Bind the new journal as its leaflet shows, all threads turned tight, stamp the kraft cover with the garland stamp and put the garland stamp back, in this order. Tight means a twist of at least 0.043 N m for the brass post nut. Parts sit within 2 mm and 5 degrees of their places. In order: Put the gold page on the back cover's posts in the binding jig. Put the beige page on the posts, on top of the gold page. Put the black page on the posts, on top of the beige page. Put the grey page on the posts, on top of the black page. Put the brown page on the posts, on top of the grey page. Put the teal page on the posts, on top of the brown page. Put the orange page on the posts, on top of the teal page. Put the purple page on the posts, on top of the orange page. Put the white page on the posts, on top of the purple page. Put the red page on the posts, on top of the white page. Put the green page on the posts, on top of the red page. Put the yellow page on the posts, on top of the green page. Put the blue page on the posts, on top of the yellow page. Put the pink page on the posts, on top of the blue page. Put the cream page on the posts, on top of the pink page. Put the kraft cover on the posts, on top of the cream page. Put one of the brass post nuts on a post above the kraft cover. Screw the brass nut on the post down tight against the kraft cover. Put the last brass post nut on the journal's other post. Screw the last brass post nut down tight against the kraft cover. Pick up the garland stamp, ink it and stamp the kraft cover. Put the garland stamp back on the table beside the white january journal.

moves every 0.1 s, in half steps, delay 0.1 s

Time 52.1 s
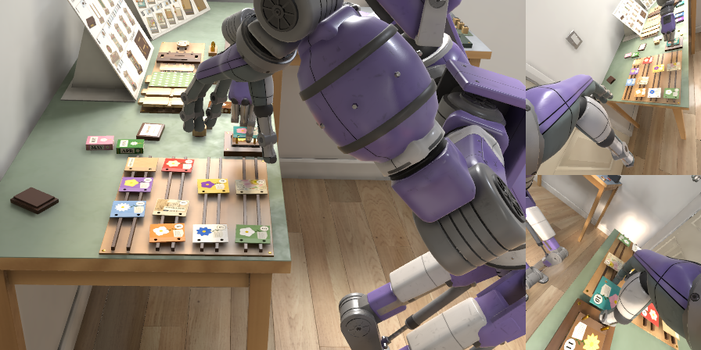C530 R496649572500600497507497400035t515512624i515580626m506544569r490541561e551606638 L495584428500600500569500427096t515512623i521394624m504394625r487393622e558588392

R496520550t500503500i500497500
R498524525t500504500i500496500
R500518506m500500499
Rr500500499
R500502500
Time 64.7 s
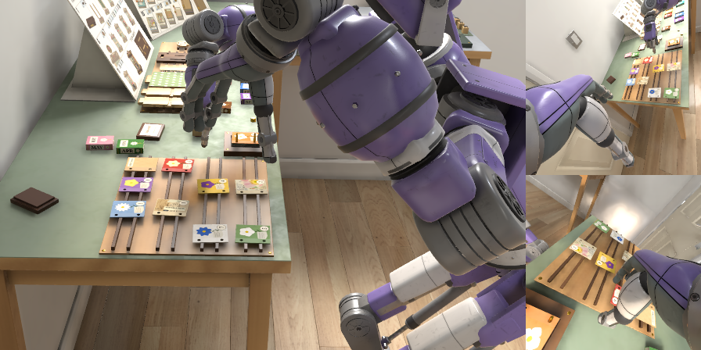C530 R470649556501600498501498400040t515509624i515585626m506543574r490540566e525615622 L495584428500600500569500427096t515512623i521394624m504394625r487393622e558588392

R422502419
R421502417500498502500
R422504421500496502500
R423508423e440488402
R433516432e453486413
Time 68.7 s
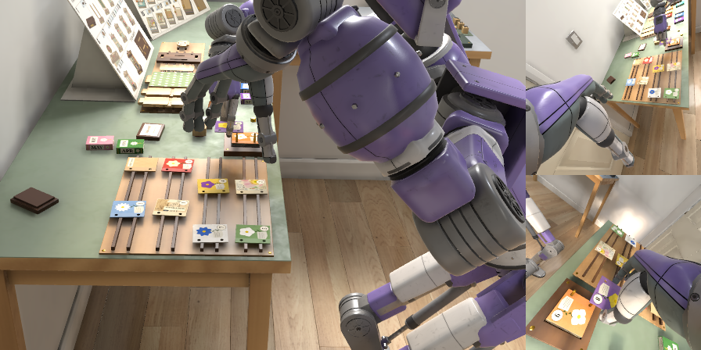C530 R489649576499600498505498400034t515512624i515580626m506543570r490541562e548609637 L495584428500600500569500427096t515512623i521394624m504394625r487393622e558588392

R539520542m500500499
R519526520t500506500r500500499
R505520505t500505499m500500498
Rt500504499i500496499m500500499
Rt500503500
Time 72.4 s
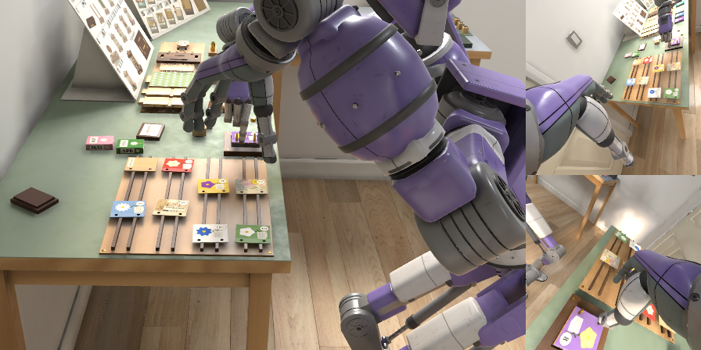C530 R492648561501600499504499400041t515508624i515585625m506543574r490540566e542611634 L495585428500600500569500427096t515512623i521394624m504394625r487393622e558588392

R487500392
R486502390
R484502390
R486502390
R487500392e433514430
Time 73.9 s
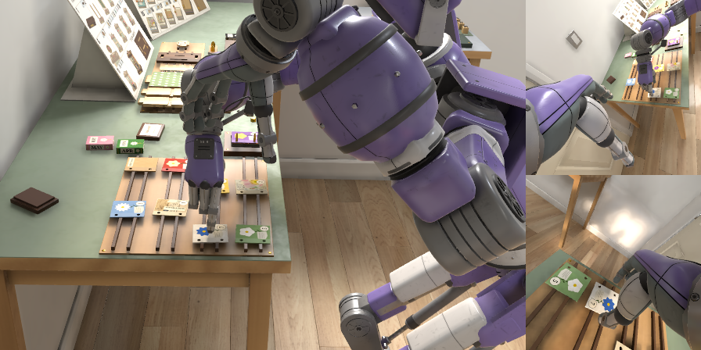C530 R482654489500600499504499400041t515508624i515585625m506543574r490540566e502621582 L495584428500600500569500427096t515512623i521394624m504394625r487393622e558588392

R500502500
hold
R500502502
R500516500
R500530500
R500534500
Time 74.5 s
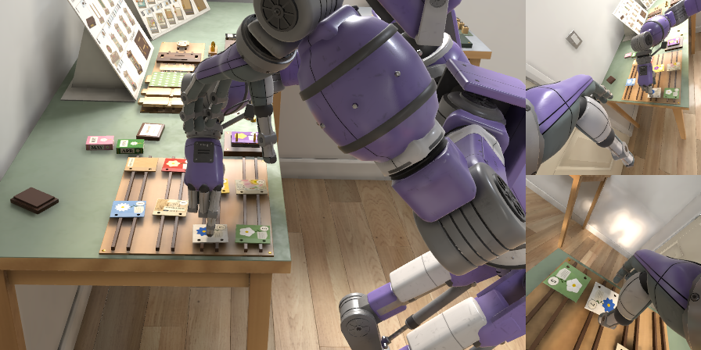C530 R482656489500600498504498400041t515508624i515585625m506543574r490540566e502623582 L495584428500600500569500427096t515512623i521394624m504394625r487393622e558588392

R500528500t500503500i500497500
R500518500
R500510500t500506500i500494500m500500498r500501498
Rt500500501i500499500m500500501r500501500
Rt500504500i500495500m500500499r500500499
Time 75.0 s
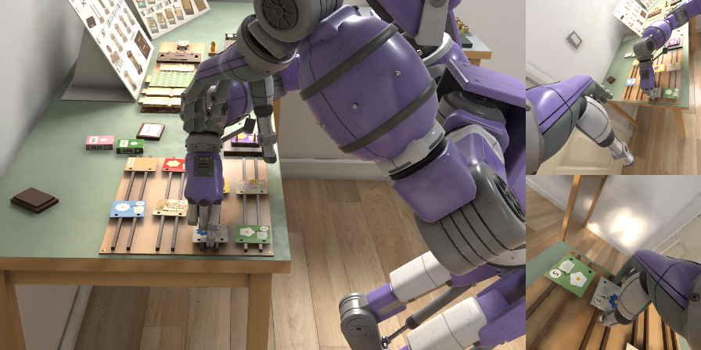C530 R482661488500600498504498400035t515512624i515581625m506543573r490540565e503625582 L495584428500600500569500427096t515512623i521394624m504394625r487393622e558588392

Ri501495500m500500497r500500498
Rt501505500r500500497
Rt501506500i501495500m500500497r500500497
Rm500500497r500500497
R500496500r500501498
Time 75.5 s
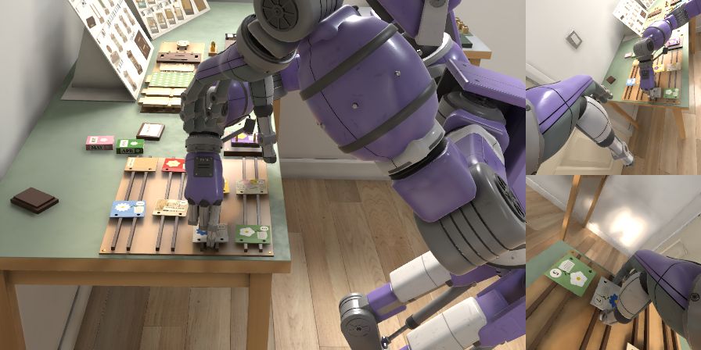C530 R482661489500600498504498400034t515512625i515580626m506543569r490541561e503625582 L495584428500600500569500427096t515512623i521394624m504394625r487393622e558588392

R500476500t500505499
R500454506
R503440528t500504500
R507440558t500503500i500496500
R511460584500502500500t500502500i500497500m500500501r500499501e520480578
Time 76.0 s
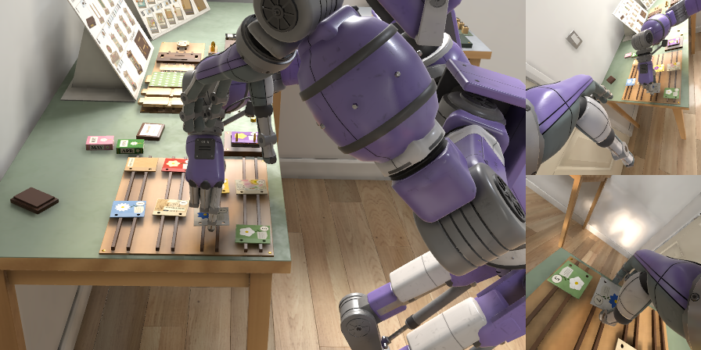C530 R483650494500600498504498400034t515512624i515580626m506543568r490542560e503621587 L495584428500600500569500427096t515512623i521394624m504394625r487393622e558588392

R513484598i500498500m500500502r500499502e531486589
R515498606
R515500608500502498500t500504500
R515500606i500496500
R513502606t500505500
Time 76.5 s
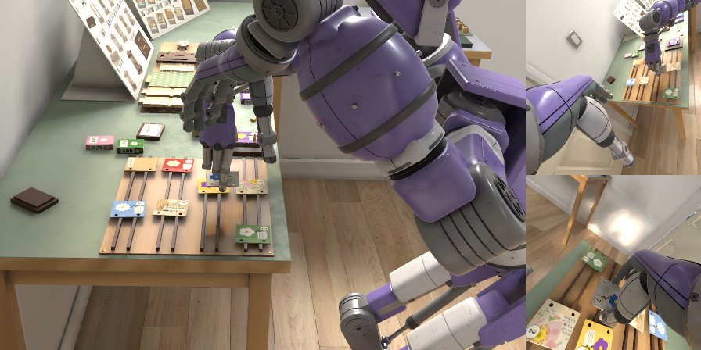C530 R487648520500600497502497400034t515512624i515580626m506543570r490541562e514619610 L495584428500600500569500427096t515512623i521394624m504394625r487393622e558588392

R513502608r500500499
R513502608502502500500t500504500m500500499
R514500604t500503500
R515500606i500497500m500501500r500500501e574470562
R515500606t500502500m500500501
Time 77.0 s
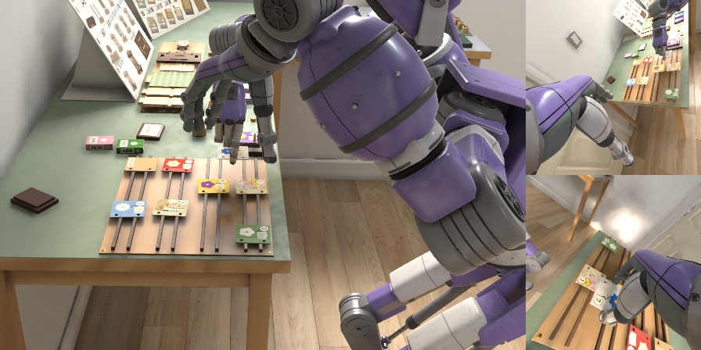C530 R490648548499600498502498400035t515512625i515580626m506544569r490541561e533615628 L495584428500600500569500427096t515512623i521394624m504394625r487393622e558588392

R513500606500502498500
R513500606m500500501r500500501
R514502602502502500500t500503500
R512506594
R511510582t500504499i500496499r500500499
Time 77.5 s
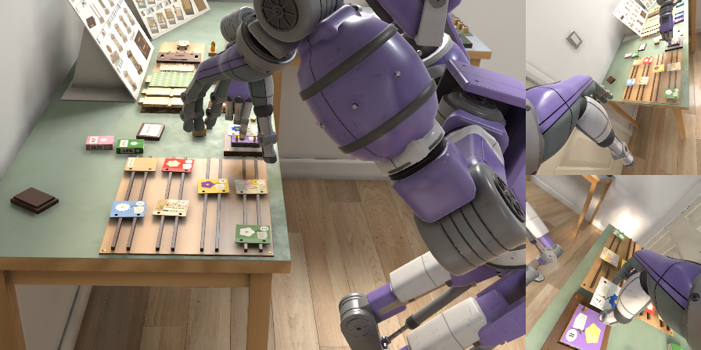C530 R494649574500600498500498400035t515512625i515580626m506544571r490541563e552606638 L495584428500600500569500427096t515512623i521394624m504394625r487393622e558588392

R506518554m500500499
R502524524
R501520506
Rt500503500i500498500
Rt500502500m500500501r500500501
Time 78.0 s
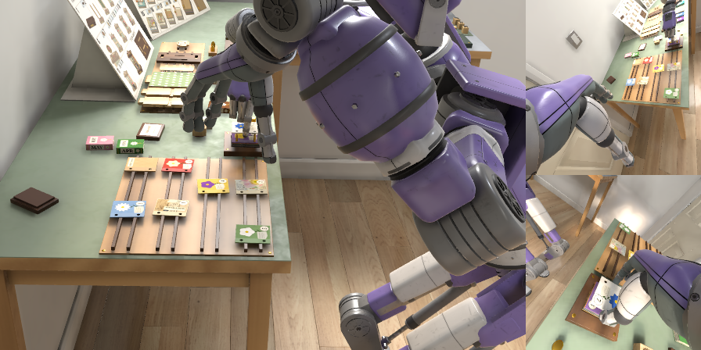C530 R495653581500600498500498400035t515512624i514580625m506544570r490541562e557605640 L495584428500600500569500427096t515512623i521394624m504394625r487393622e558588392

hold
Rt500503500i501497500
Rt500504500
R500504500i501496500
R500506500t500504500m500500499r500500499
R500508500
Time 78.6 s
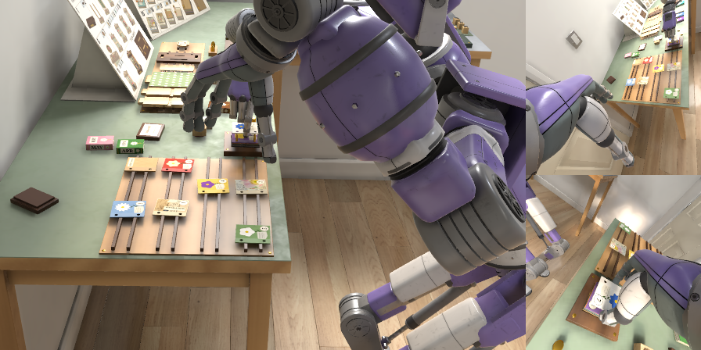C530 R495653581500600498500498400035t515512624i515580625m506544571r490541563e556605640 L495584428500600500569500427096t515512623i521394624m504394625r487393622e558588392

R500508500
R500510500
R500516500
R500520500
R500518500
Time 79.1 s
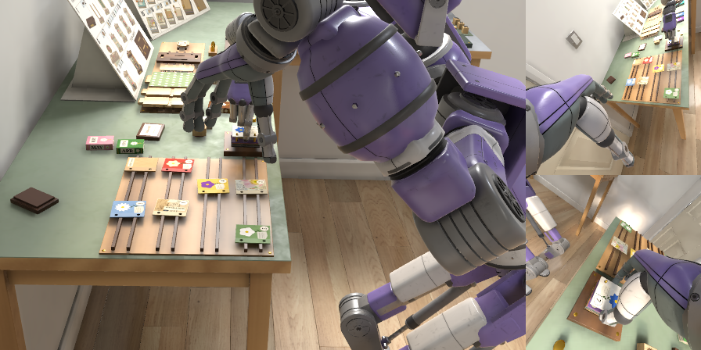C530 R495656581500600498500498400035t515512624i515580625m506544570r490541562e556606640 L495584428500600500569500427096t515512623i521394624m504394625r487393622e558588392

R500510500
R500504500
Rt501503500i500497500
hold
hold
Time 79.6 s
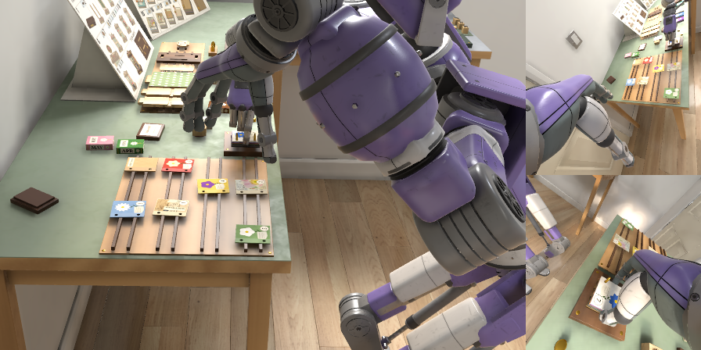C530 R495658581500600498500498400035t515512624i515580625m506544570r490541562e556606640 L495584428500600500569500427096t515512623i521394624m504394625r487393622e558588392

Rt500502500i500498500
Rt499500500i501500500
Rt499499500i500501500
Rt500498500i500502500
Rt500497500i500502500
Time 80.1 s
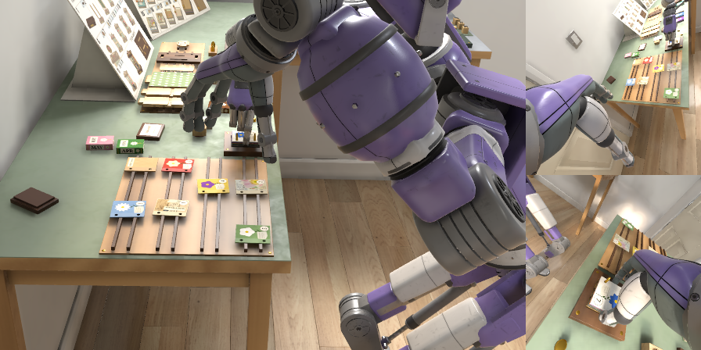C530 R495658581500600498500498400036t515511624i515581626m506544570r490541562e556606640 L495584428500600500569500427096t515512623i521394624m504394625r487393622e558588392

Rt500497500i500503500
Rt500498500i500503500m500500502r500500502
Rm500500503r500500503
R498484499m500500503
R495452497m500500502r500500502
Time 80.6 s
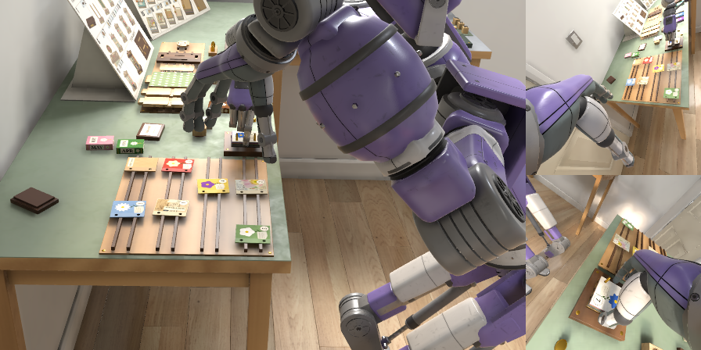C530 R495658581500600498500498400041t515508624i515585626m506544572r490540564e556606640 L495584428500600500569500427096t515512623i521394624m504394625r487393622e558588392

R479442481500498500500m500500502
R452456457e434520477
R430482437
R425496430500498500500
R424502427500496500500
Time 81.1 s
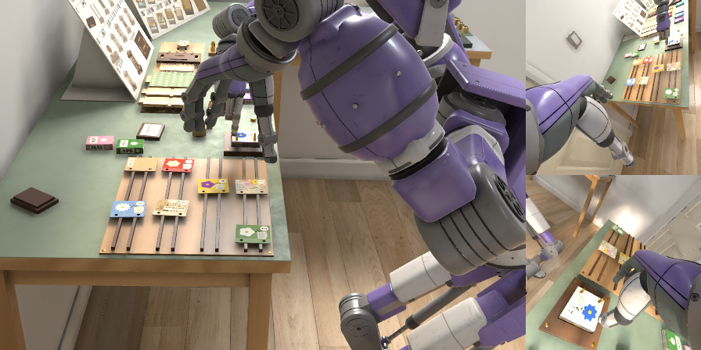C530 R484648572500600498501498400041t515508624i515585626m506544574r490540566e540611633 L495584428500600500569500427096t515512623i521394624m504394625r487393622e558588392

R425504430
R422506429500498500500
R425510432500498502500
R438516444
R457526461499498502500
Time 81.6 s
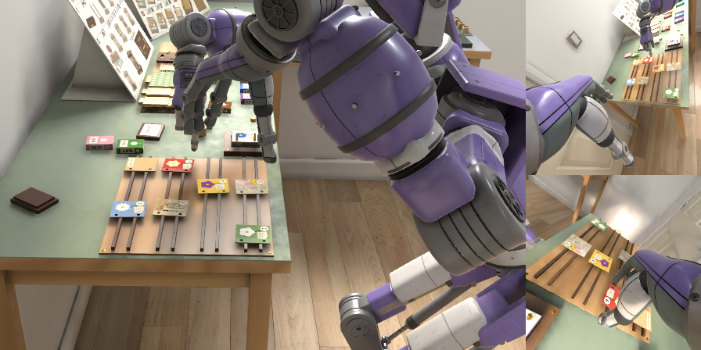C530 R465650554501600498504498400041t515508624i515585626m506544574r490540566e519617616 L495584428500600500569500427096t515512623i521394624m504394625r487393622e558588392

R476526477
hold
R498504499
hold
hold
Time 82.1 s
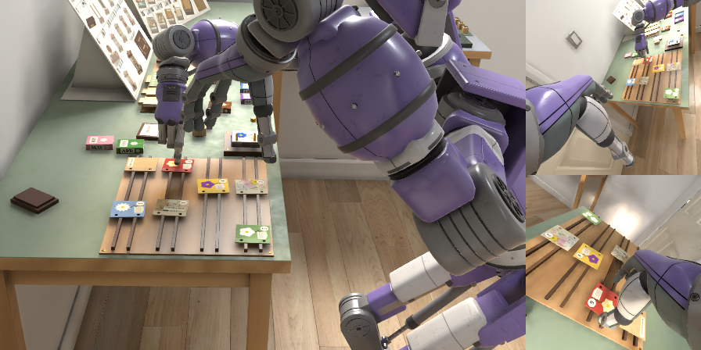C530 R461654550500600498505498400041t515508624i515585626m506544574r490540566e517619613 L495584428500600500569500427096t515512623i521394624m504394625r487393622e558588392

R500500500
R500502500
R500516498
R500530498e502506500
R500534498
R500528500t500503500i500498500
R500520500t500505500i500495500
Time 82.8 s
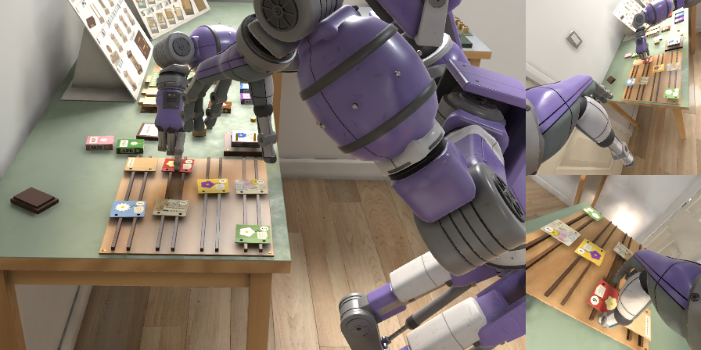C530 R461659550500600498505498400041t515508624i515585626m506544574r490540566e518620613 L495584428500600500569500427096t515512623i521394624m504394625r487393622e558588392

R500510500t500502500i500499500
Rt500505500i500495500m500500498r500500499
Rt500505500i500495500m500500497r500500497
R500500500t500505500m500500497
Rt500506500m500500497r500500497
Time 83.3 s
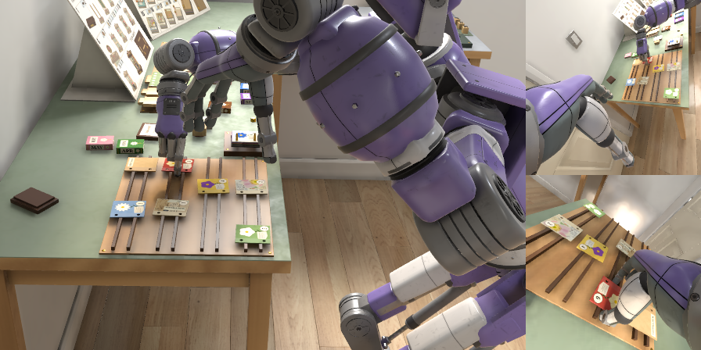C530 R461661550500600498505498400035t515512624i515581626m506544572r490541564e518621613 L495584428500600500569500427096t515512623i521394624m504394625r487393622e558588392

Ri500495500m500500497r500500497
Rm500500497r500501498
R500496500r500501498
R500478500
R503456503
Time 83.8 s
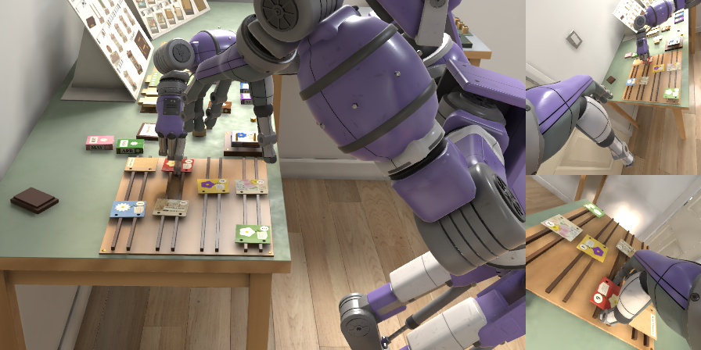C530 R461661550500600498505498400034t515513624i515581626m506544568r490541560e518620613 L495584428500600500569500427096t515512623i521394624m504394625r487393622e558588392

R519440518500498500500
R538440536
R557460554500496500500
R570482565
R575498570500496498500e574482564
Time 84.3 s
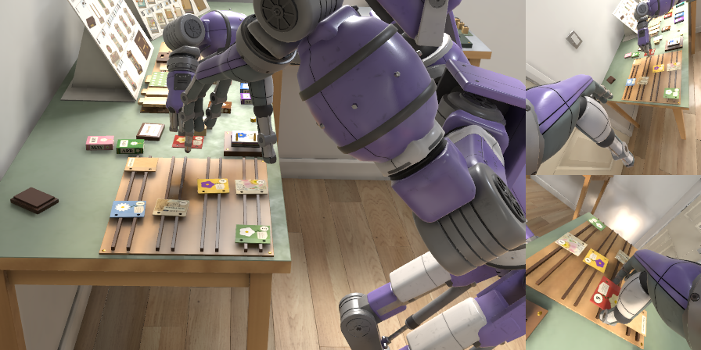C530 R469648558499600498507498400034t515513624i515581626m506544568r490542560e527616623 L495584428500600500569500427096t515512623i521394624m504394625r487393622e558588392

R575502570500496498500e579476560
R575502570500496498500e582470555
R575500570500496498500
R567504561500496498500
R556510552
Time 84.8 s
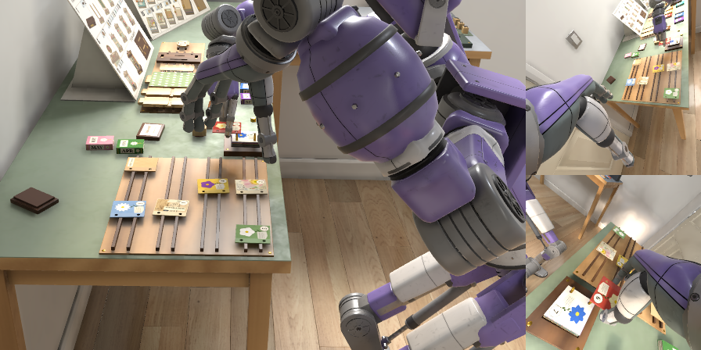C530 R489648575500600498510498400034t515513624i515581626m506544568r490542560e548608637 L495584428500600500569500427096t515512623i521394624m504394625r487393622e558588392

R536520534501498498500
R517524516
R503520505t501504500i501496500r500500501
Ri501496499
hold
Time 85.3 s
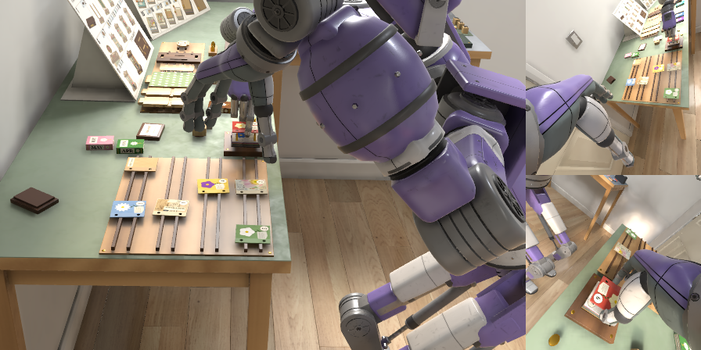C530 R495653581500600498511498401034t515513625i515581626m506544568r490541560e554606639 L495584428500600500569500427096t515512623i521394624m504394625r487393622e558588392

Rt500506499i500495499
Rt500505499i500496500
R500502498
R500504498t500503500i500497500
R500506500m500500501
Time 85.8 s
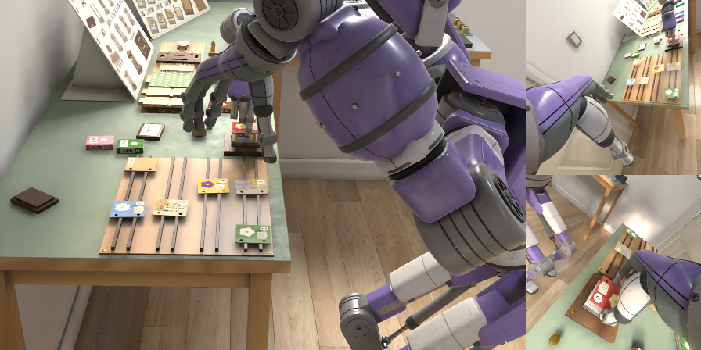C530 R495653581501600498511498401034t515513624i515581625m506544568r490542560e553606639 L495584428500600500569500427096t515512623i521394624m504394625r487393622e558588392

R500506500t500504500i501496500
R500508500
R500510500i501495500
R500516500t500505500i500495500
R500520500m500500499
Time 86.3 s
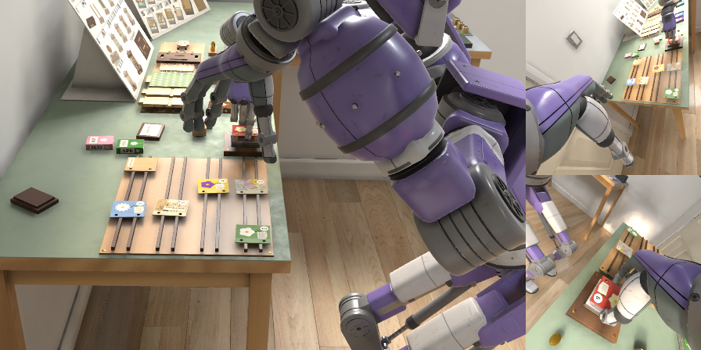C530 R495655581501600498511498401034t515513624i516581625m506544569r490542560e553607639 L495584428500600500569500427096t515512623i521394624m504394625r487393622e558588392

R500516500
hold
hold
hold
Rt500504500i500496500m500500501
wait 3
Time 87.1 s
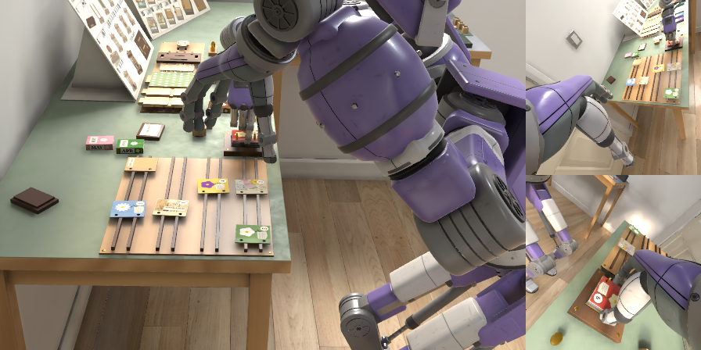C530 R495658581501600498511498401034t515513624i515580625m506544569r490542560e553607639 L495584428500600500569500427096t515512623i521394624m504394625r487393622e558588392

Rt500505499i500495499
Rm500500499
Rt500503500i500497500
Rt500501500i500500501m500500501
Rt500499500i500501500m500500501
Rt500498500i500501500
Rt500497500i500502500
Rt500497500i500503500
